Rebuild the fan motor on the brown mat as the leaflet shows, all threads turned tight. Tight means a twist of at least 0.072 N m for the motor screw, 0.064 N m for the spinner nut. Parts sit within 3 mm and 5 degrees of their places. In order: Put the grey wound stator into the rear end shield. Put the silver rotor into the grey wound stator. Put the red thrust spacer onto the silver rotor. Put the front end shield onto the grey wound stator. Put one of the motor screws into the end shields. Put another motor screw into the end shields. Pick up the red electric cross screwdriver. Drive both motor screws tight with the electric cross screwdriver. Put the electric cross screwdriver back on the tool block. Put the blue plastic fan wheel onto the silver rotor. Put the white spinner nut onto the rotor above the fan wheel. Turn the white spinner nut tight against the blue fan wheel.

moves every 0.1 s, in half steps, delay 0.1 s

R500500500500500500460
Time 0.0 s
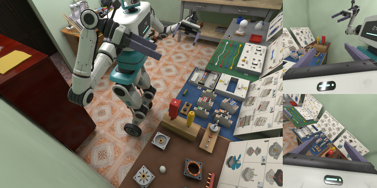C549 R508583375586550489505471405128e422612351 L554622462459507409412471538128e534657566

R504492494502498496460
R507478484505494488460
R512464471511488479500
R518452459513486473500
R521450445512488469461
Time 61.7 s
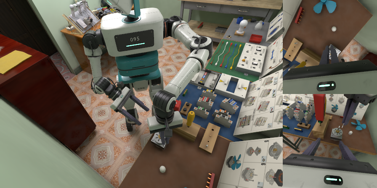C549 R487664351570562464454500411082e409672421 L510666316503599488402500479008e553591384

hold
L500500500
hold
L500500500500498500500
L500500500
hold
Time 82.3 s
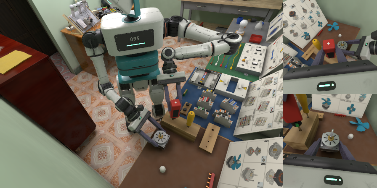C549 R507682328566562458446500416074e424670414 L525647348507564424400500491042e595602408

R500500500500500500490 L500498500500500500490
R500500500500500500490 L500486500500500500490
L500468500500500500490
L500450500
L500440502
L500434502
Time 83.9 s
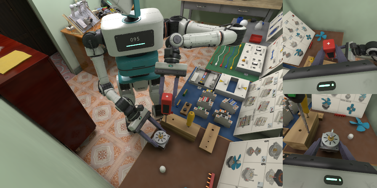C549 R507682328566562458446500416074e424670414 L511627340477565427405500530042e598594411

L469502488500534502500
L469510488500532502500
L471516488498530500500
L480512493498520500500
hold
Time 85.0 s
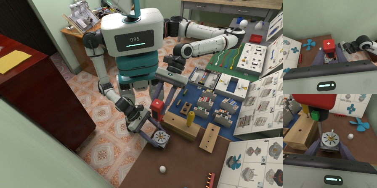C549 R507682328566562458446500416074e424670414 L502630336455564438419500558042e598597412

L502528504496500502500
L502528504e509510510
L500518502
L498510500
L500512500
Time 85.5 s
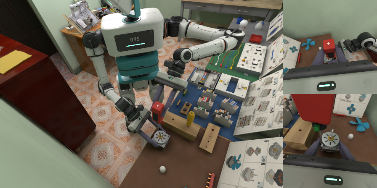C549 R507682328566562458446500416074e424670414 L502635336455563436419500558042e600600413

L500514502
L500518502
hold
L500518500
L500520500
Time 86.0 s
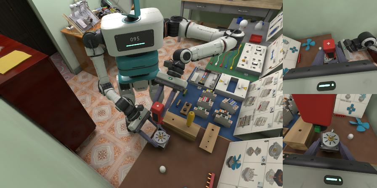C549 R507682328566562458446500416074e424670414 L502635336455562436419501558042e600600413

hold
hold
hold
hold
hold
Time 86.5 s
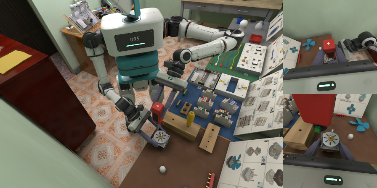C549 R507682328566562458446500416074e424670414 L502636336455562436419501558042e600601413

hold
L500520500
hold
L500520500
hold
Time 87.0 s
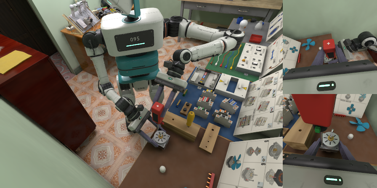C549 R507682328566562458446500416074e424670414 L502636336455562436419501558042e600601413

hold
L500520500
L500520500
hold
L500522500
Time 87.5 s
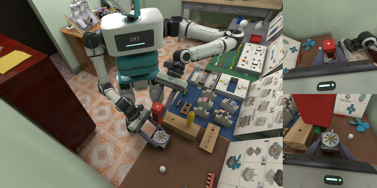C549 R507682328566562458446500416074e424670414 L502636336455562436419501558042e600601413

hold
hold
hold
hold
L500522500
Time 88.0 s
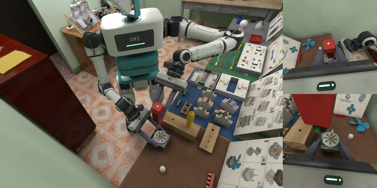C549 R507682328566562458446500416074e424670414 L502636336455562436419501558042e600601413

hold
L500522500
hold
hold
hold
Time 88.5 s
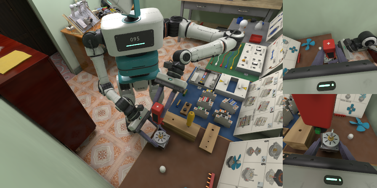C549 R507682328566562458446500416074e424670414 L502637336455562436419501558042e600601413

hold
hold
hold
hold
hold
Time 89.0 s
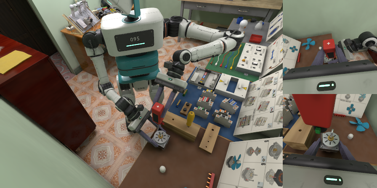C549 R507682328566561457446500416074e424670414 L503637336455562435418500557042e600601413

hold
hold
hold
L498506502
L498492502
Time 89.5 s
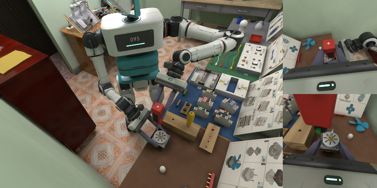C549 R507682327566562457445500416074e424670414 L503637336455562436418500557042e600601413

L498474502
L498450502
R496502498498498500500 L498416504
L496388504e496444498
L502396498
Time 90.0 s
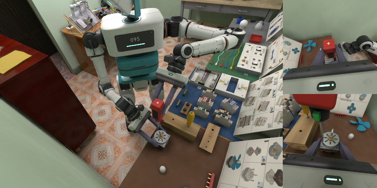C549 R507682328567561458446500416074e424670414 L502623336455563437419500558042e599594412

L505412478500500500500
L509440449
L514470425
L516502421
L514528431500498500500
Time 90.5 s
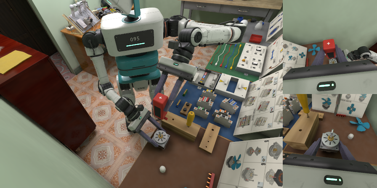C549 R507683328566562458447500415074e424670414 L506611320455564438419500559042e594589407

L510560455
L503578480e504534500
Re502502500 L502574496e506528506
L500554502e504518504
L500532502
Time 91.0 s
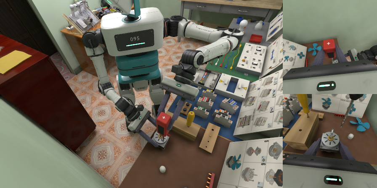C549 R507682328567562458447500415074e424670414 L507628315455564437419500558042e593597406

L500514502
hold
L500502500
hold
hold
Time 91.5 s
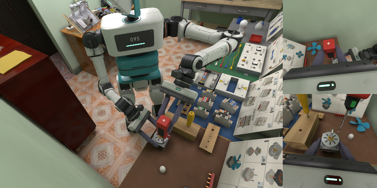C549 R507682328567562458447500415074e424670414 L507630315455564437419500558042e593598406

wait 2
L500512502
L502526504498502502500
L502526504
L502516502498500500500
L500512500
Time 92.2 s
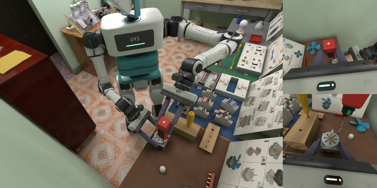C549 R507682328567562458447500415074e424670414 L507635316454563437419500559042e594600407

L500512500
L500514502
L500516502
L500518500
hold
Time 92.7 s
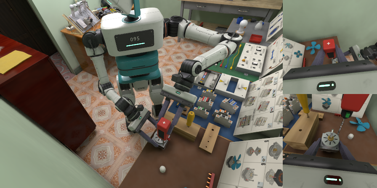C549 R507682328567562458447500415074e424670414 L507635316455562436419500558042e595601407

L500520500
hold
hold
hold
hold
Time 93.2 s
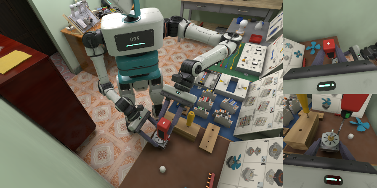C549 R507682328567562458446500416074e424670414 L507636316454562436419500558042e595601407

hold
hold
L500520500
hold
L500520500
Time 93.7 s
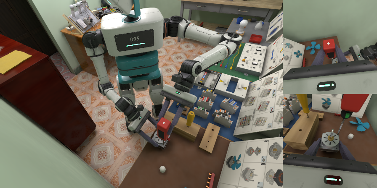C549 R507682328567562458446500416074e424670414 L507636316454562436419500558042e595601407

hold
L500520500
hold
L500520500
hold
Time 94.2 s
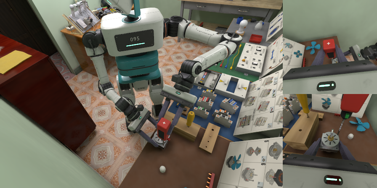C549 R507683328566562458446500416074e424670414 L507636316454562436419500558042e595601407

L500522500
hold
hold
hold
L500522500
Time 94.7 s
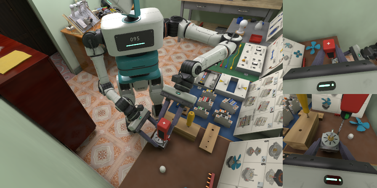C549 R507683328566562458446500416074e424670414 L507636316454562436419500558042e595602407

hold
L500522500
hold
hold
hold
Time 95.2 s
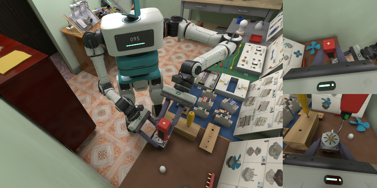C549 R507683328566562458446500416074e424670414 L507637316454562436419500558042e595602408

hold
hold
hold
hold
hold
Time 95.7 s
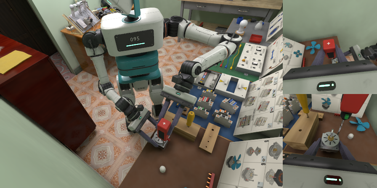C549 R507683328566562458446500416074e424670414 L507637316455562436418500557042e595602407

hold
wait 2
L500506502
L500492502
L500472502
L500454504
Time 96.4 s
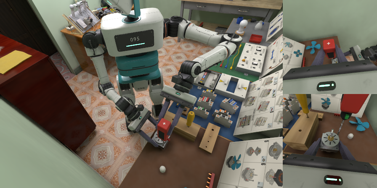C549 R507682327567561457446500416074e424670415 L507636316456563436418500557042e595602407

L504442508500512498500
L509444512502520500500
L515450513500530502500
L519456517496538504500
L521458519494542504500
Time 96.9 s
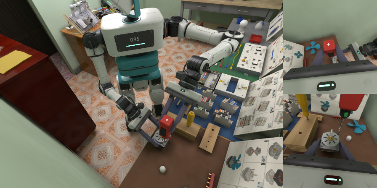C549 R508680327566559453444496417077e425671415 L511632319446565447430500571045e597600409

L523458523494544504490
R492524506512494501460 L526448531496546504490
R494522504510494501460 L526450535496546504490
R492522504510494501460 L518456537496544504490
R492522504510494501460 L510462536498544506490
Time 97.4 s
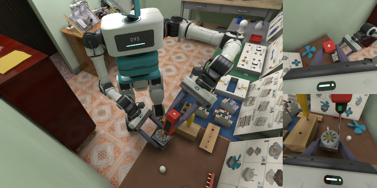C549 R507680327565560453444497417083e425671416 L517629325433565466456502590051e599603412

R494520504508494502460 L506462538500546508490
R496520504508492502460 L504464540500546508490
R498518504508492502460 L502468542502546508490
L504468544502548508490
L507470548502548508490
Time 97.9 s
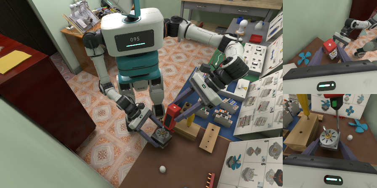C549 R508681328566560455445498417084e425670415 L519628332426565486484502599059e596604409

R492512498 L507472552504546508490e477490473
R492510496504498500460 L509474550506546508490e472486469
R498496496502498496460 L506488542506542504490
R502488500500498496460 L500512538504538502460
R502488500498500498460 L502512528502530500460
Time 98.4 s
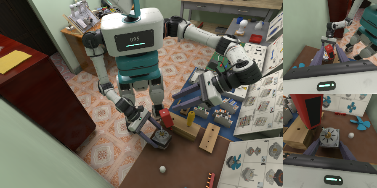C549 R506684327566563458446500416078e424670414 L520626344424563518523501597044e590603403

L501506514502514500460
L500498504500504500467
hold
hold
R500500502500500500500
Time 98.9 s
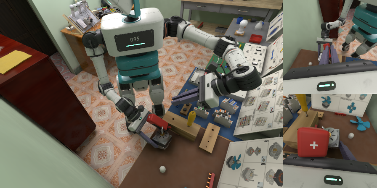C549 R507684327566562458446500416078e424670414 L521626344425563521527500596010e588603401

hold
hold
hold
hold
hold
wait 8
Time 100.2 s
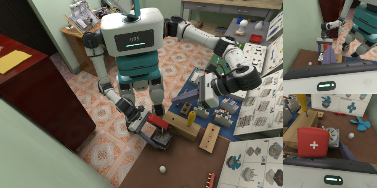C549 R507684328566562458446500416078e424670414 L521626345425563521527500596000e588603401

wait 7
R498498500
hold
hold
hold
hold
hold
hold
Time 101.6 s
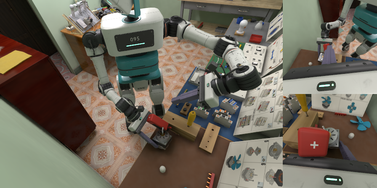C549 R507684328566562458446501416078e424670414 L521626345425563521527500596000e588603401

hold
hold
hold
hold
hold
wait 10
